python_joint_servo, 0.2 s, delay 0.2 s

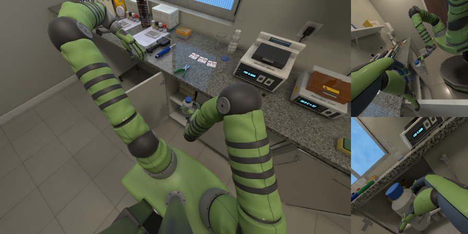R joints -56 68 -2 123 32 -75 65, 452 275 797, 39 85 -34, 91 -41 2, 71, tips 15 -3 145, 22 82 145, 6 84 145. L joints 71 22 25 70 19 103 -123, 404 637 1028, 6 -21 -98, -22 95 -22, 56, tips 15 -5 146, 23 -76 144, 6 -76 144. Torso joints 373. Camera 25 44 1469, 39 30 -87, 61 -79 0
right.servo_j([-0.985, 1.187, -0.033, 2.153, 0.564, -1.314, 1.142])
right.gripper.move(0.071)
right.move_thumb(0.015, -0.003, 0.145)
right.move_index(0.022, 0.082, 0.145)
right.move_middle(0.006, 0.084, 0.145)
left.servo_j([1.243, 0.377, 0.440, 1.222, 0.329, 1.801, -2.154])
left.gripper.move(0.056)
left.move_thumb(0.015, -0.005, 0.146)
left.move_index(0.023, -0.076, 0.144)
left.move_middle(0.006, -0.076, 0.144)
torso.move(0.373)

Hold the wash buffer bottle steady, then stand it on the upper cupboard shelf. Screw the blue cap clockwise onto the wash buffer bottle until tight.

right.servo_j([-0.944, 1.480, -0.012, 1.923, 0.672, -1.404, 1.168])
right.gripper.move(0.056)
right.move_thumb(0.016, 0.024, 0.149)
right.move_index(0.020, 0.058, 0.140)
right.move_middle(0.006, 0.073, 0.143)
left.servo_j([1.341, 0.493, 0.384, 1.143, 0.332, 1.810, -2.235])
left.move_thumb(0.016, -0.005, 0.146)
left.move_index(0.023, -0.076, 0.143)
left.move_middle(0.006, -0.077, 0.144)
